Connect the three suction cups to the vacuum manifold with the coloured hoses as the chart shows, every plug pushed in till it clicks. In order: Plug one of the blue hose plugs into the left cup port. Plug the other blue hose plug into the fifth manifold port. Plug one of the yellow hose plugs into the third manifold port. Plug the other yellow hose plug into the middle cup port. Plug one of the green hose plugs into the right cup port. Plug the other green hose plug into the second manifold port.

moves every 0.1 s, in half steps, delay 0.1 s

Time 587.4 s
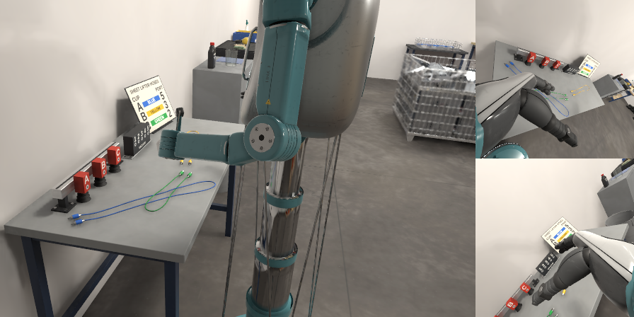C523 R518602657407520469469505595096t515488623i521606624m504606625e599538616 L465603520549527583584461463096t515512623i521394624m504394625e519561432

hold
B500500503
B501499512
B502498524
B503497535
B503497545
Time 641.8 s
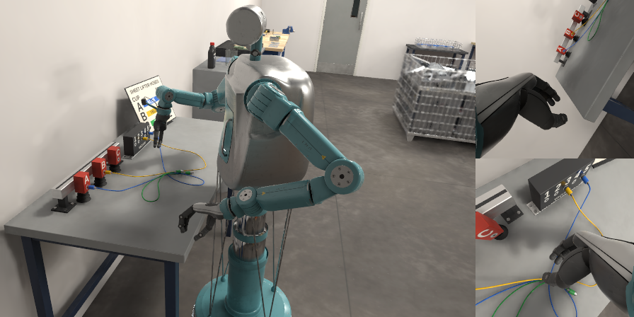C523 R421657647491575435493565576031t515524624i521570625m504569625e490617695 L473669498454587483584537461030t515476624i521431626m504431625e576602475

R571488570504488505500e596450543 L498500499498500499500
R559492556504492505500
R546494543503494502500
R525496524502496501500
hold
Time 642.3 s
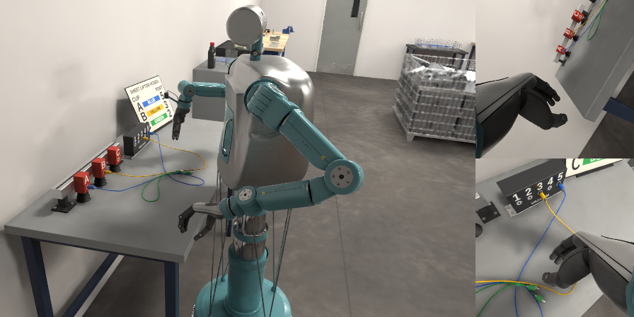C523 R439654664492577436483562577031t515524624i521570625m504569625e514606705 L473669498454587483584537461030t515476624i521431626m504431625e575602474

hold
R500502500
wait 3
L501500498
hold
hold
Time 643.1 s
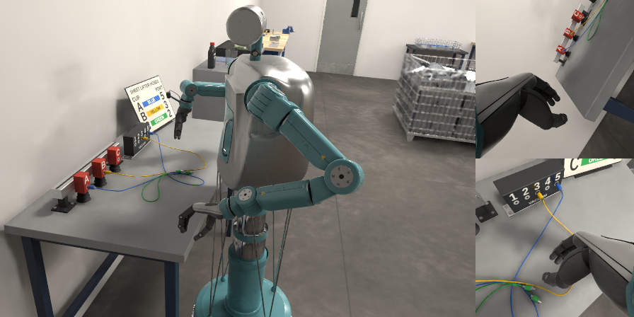C523 R440654665493577436483562577031t515524624i521570625m504569625e515606705 L473669497454587483584537461030t515476624i521431626m504431625e575602474

hold
B499497496
B498487485
B495472471
B492459458
B489450448
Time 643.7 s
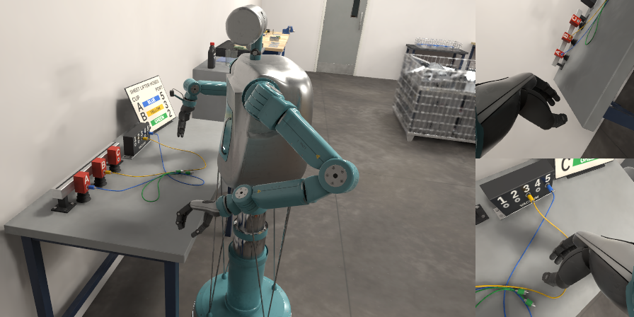C523 R444654675490577437486561578031t515524624i521570625m504569625e521606712 L469669505453587485582537457030t515476624i521431626m504431625e571602478

L501498503500500500500 B488446443
B488446443
B489451447
B492459457
B495471470
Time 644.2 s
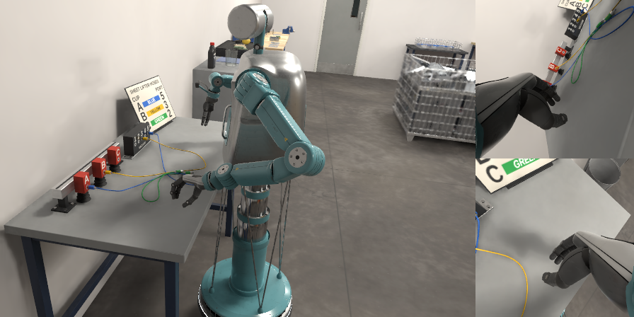C523 R470654720477577440503562578031t515524624i521570625m504569625e553606739 L458668550451587495572537441030t515476624i521431626m504431625e552602501

B497486484
B499494491
B502487485
B505471470
B506457456
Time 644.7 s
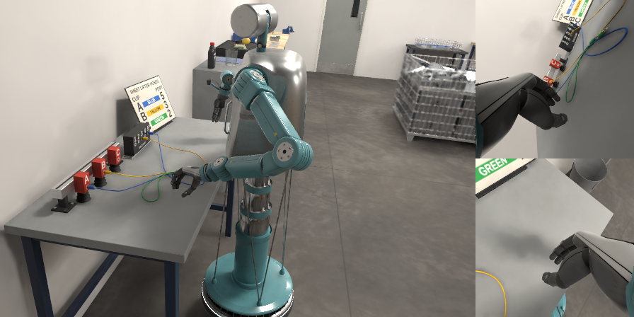C523 R481653734472577443509562578031t515524624i521570625m504569625e565606747 L456669565451587500567537435030t515476624i521431626m504431625e545601510

B506448446
B506444442
B505445443
B505450448
B505460458
